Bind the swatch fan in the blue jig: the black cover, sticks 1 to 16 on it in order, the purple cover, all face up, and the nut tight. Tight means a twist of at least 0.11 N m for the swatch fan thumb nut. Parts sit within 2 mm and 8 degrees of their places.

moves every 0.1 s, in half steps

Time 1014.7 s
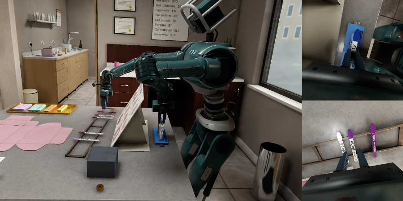C516 R429616613490599501506500600029e499537642 L522614548499596528600500504013e499530468

L500508500
L500508500
L500508500
L500508500
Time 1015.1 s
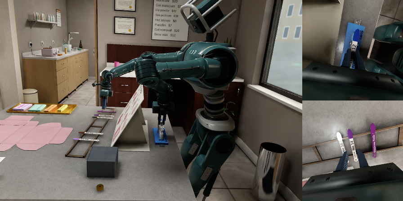C516 R429616613490599501506500600029e499537642 L522615548499596528600500504013e499532468

L500508500
L500508500
L500506500
hold
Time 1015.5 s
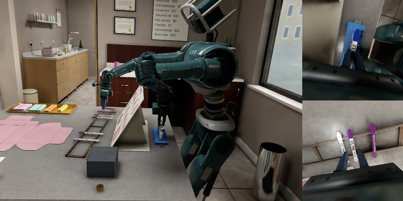C516 R429616612490599501506500600029e499537642 L522617548499596528600500504013e499533468

hold
hold
L500508500
L500516502
L500520502
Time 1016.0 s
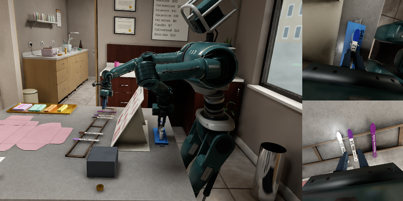C516 R429616612490599501506500600029e499537642 L522618548499596528600500504013e499534468

L500520500
hold
L500504500500500500516
L500500500
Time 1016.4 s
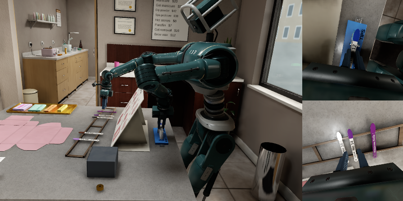C516 R429616612490599501506500600029e499537642 L522621548499596528600500504016e499536468

hold
hold
L500498500
L500484500
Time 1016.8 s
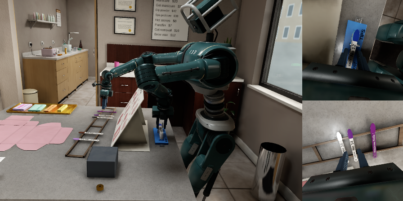C516 R429616612490599501506500600029e499537642 L522621548499596528600500504029e499536469

L500466500500498500500
L498434498500494500500
L496404498500488500500
L494380498498478500500
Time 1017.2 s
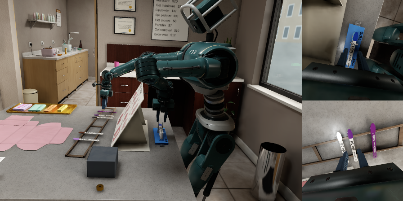C516 R429616612490599501506500600029e499537642 L521611547498596528600500507029e499527466

L494368498498470498500
L490364497498464498500
L484366493498460500500e527404486
L465372486498456500500
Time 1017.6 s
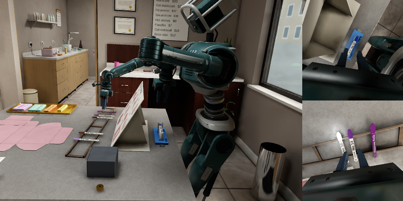C516 R429616612490599501506500600029e499537642 L519580547491596525594500533029e503508463

L445382479498450498500
L414408469500444498500
L389440459500444500500
L371474454502446500500e520500467
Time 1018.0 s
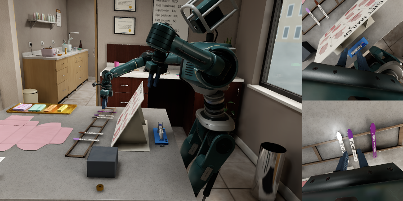C516 R429616612490599501506500600029e499537642 L506562542484597521579500562029e510499455

L369500452502450500500e509510479
L369522454500452502500e497520490
L373540458500456502500e488528501
L378558463500462502500e479534513
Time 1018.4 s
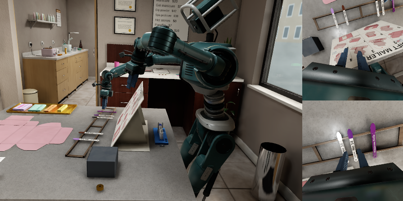C516 R429616612490599501506500600029e499537642 L475564531477596514549499587029e510503453

L384574467500466502500e475540518
L394588472498470502500
L400598478500474502500
L405602482500478502500
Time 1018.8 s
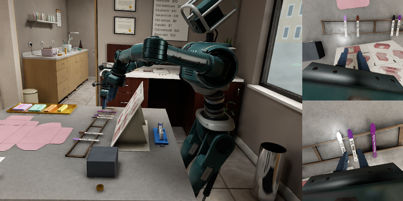C516 R429616612490599501506500600029e499537642 L453581525475596508528499596029e505512458

L407606482500478502500
L407608484500478502500
L411606485500480502500
L421602487500482502500
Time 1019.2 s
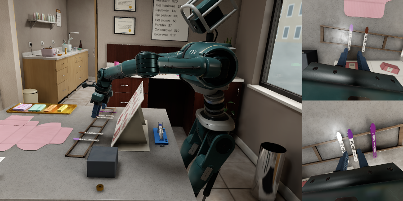C516 R429616612490599501506500600029e499537642 L434602521474596504513499599029e499526468

L435594488500486502500
L460574494498492502500
L482550499
L496526502500500502500
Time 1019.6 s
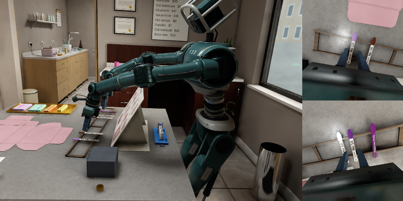C516 R429616613490599501506500600029e499537642 L424617520473596502506500600029e497538479

hold
hold
hold
L500508500
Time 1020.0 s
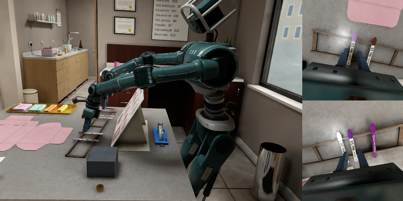C516 R429616613490599501506500600029e499537642 L425619520473596502506500600029e497539479

L500516500
L500532502
L502544502
L502550500498502500500
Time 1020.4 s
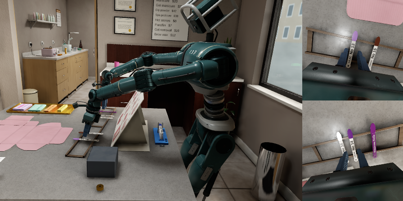C516 R429616613490599501506500600029e499537642 L425626520473596502506500600029e497542481

L500546498
L500534500
L500522502
L500510500
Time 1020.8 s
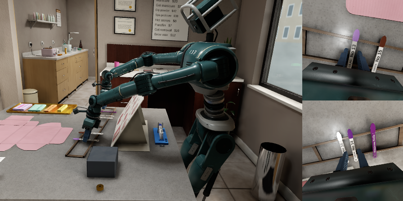C516 R429616612490599501506500600029e499537642 L425632520473596501507501600029e498547484

L500504500500500500472
hold
hold
hold
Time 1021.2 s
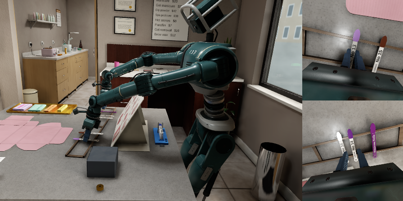C516 R429616612490599501506500600029e499537642 L425632520473596501507501600013e498547484

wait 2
L500498500
L502486500
L504468500
L512436501500504502500
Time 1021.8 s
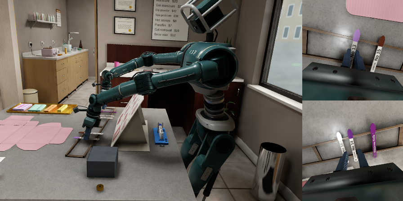C516 R429616613490599501506500600029e499537642 L425629520473596501507501600013e498545482

L524410503500510502500
L543392507500518500500e504416436
L557386511500522500500
L565382512500526500500
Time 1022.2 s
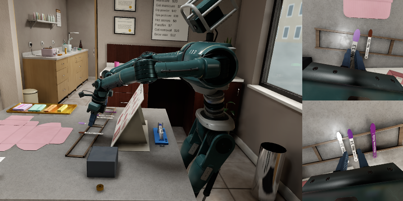C516 R429616613490599501506500600029e499537642 L433608521471596505518501598013e498529469

L565382512500526500500
L565380514500526500500
L567384514500526500500
L567384514502528500500
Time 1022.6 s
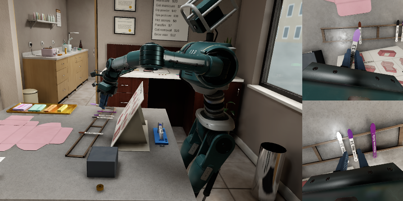C516 R429616612490599501506500600029e499537642 L447584524472595510535501593013e504515458

L571386514502528498500
L581394517500530498500e532446472
L594406522498534498500e533450476
L608428528498538496500e529460480
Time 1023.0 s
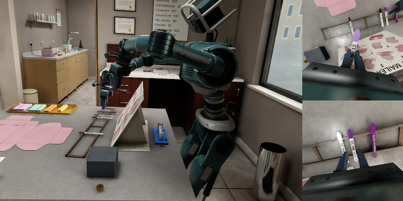C516 R429616612490599501506500600029e499537642 L463562527475595516555501584013e511504452

L620448531498542496500e523470485
L628474532496542494500e515480489
L632494534496542494500e506486500
L630516534496542494500e497492510
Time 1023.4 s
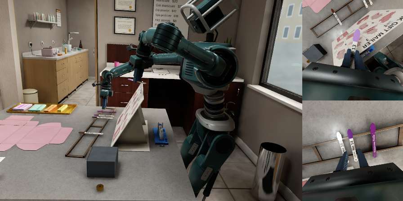C516 R429616613490599501506500600029e499537642 L489555534482596520576501564013e514499449

L626534536496544494500e487494521
L612560537496546496500
L594584538498546496500
L566606536502540498500
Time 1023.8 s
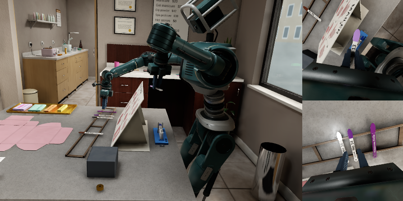C516 R429616612490599501506500600029e499537642 L513567541491597521593501537013e509501456

L542620534504536500500
L526626530504532500500e458576541
L516626527506530500500e470580540
L509618521506526502500
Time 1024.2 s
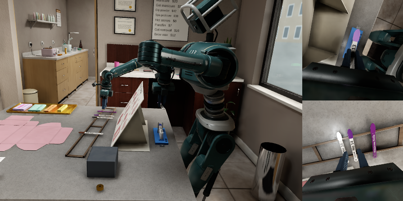C516 R429616612490599501506500600029e499537642 L520593548497597525599499513013e501516465

L507604518504520502500
L503576510
L500548504500504500500
L500522500
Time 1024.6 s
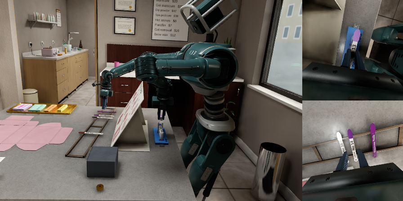C516 R429616613490599501506500600029e499537643 L521609550499596527600500503013e498529469

hold
hold
hold
L502506494
L503512488502498500500
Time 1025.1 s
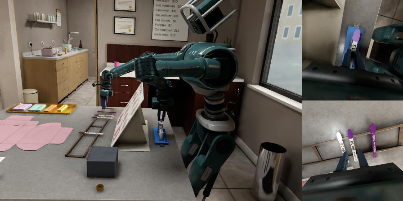C516 R429616613490599501506500600029e499537643 L521610550499596527600500503013e499530469

L505514488
L503512490
L502510496
L500508498
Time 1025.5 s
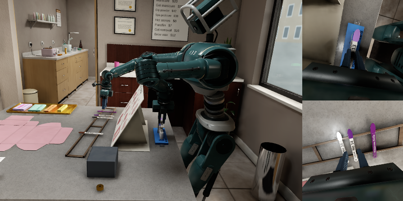C516 R429616612490599501506500600029e499537643 L522613547499596528600500504013e499532467

L500508500
L500508500
L500508500
L498508500
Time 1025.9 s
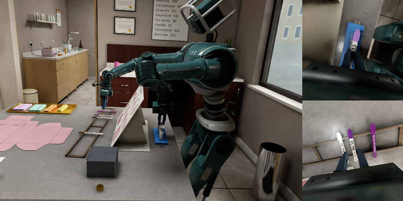C516 R429616612490599501506500600029e499537643 L522615547499596528600500504013e499533467

L498510500
L500512500
L500510502
hold
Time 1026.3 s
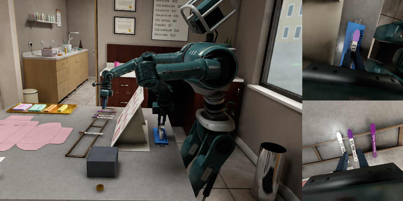C516 R429616612490599501506500600029e499537643 L522616547499596527600500504013e499534467

hold
hold
L500500500
L500494500
L500488502
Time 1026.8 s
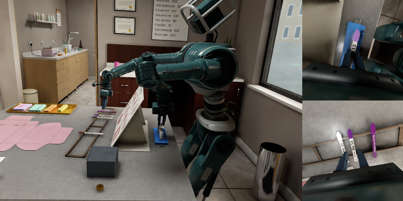C516 R429616613490599501506500600029e499537643 L522616547499596528600500504013e499533467

L500484502
L496482508
L495484512
L495488514
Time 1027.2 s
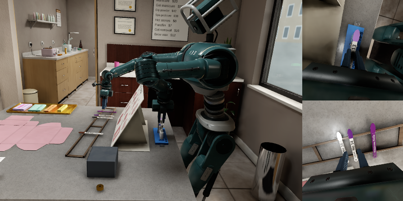C516 R429616612490599501506500600029e499537643 L521613549499596528600500504013e499531468

L495492510
hold
hold
hold
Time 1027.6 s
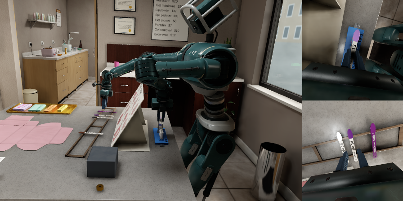C516 R429616612490599501506500600029e499537643 L521611550499596528600500504013e499530469

L504502496504500500500
L506506492506500500500
L505506490508500500500
L505506490510500501500
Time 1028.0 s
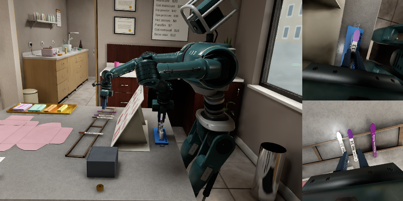C516 R429616612490599501506500600029e499537643 L521612549499595532600499504013e500532466

L504506492
L504508494504500500500
L500508498
L500506500
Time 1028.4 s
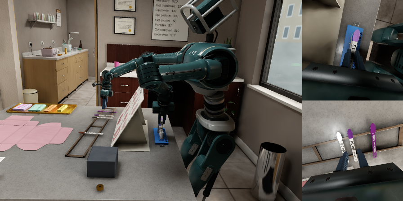C516 R429616613490599501506500600029e499537643 L522614548499594535600499504013e501534462

L500506500
L500508500
L500508500
L500508500
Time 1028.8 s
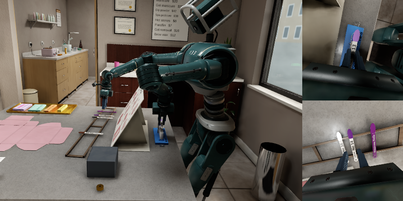C516 R429616612490599501506500600029e499537643 L522615548499594535600499504013e501535462

L500510500
L500510500
L500506500
hold
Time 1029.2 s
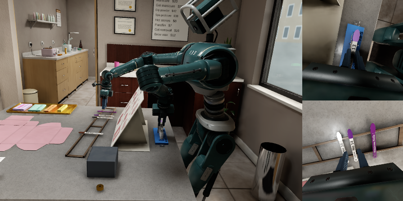C516 R429616612490599501506500600029e499537643 L522617548499594535600499504013e502536462

hold
hold
R500506500 L500506500
R500516500 L500514500
R498534500 L500518500
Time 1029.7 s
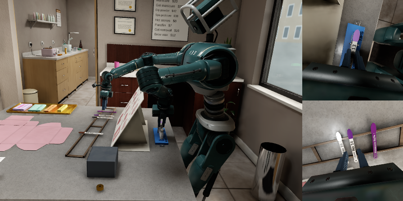C516 R429619613490599501506500600029e499538642 L522619548499594535600499504013e502537462

R498546500 L500516502
R500550500
R498544502 L500508502502500500515
R498534502
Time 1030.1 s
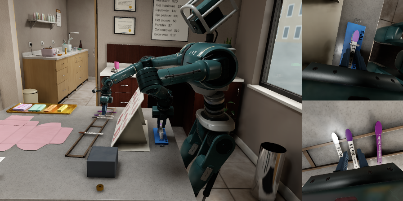C516 R429628613490599501506500600029e498544639 L522620548499594534600499504022e501538463

R500522500 L500502500
R500510500
R500502500500500500471
R500500500
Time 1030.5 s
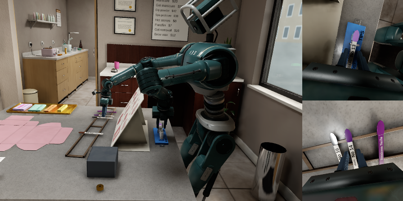C516 R429630613490599501506500600020e498545638 L522620548499594535600499504028e502539463

hold
hold
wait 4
L500498500
L500486500
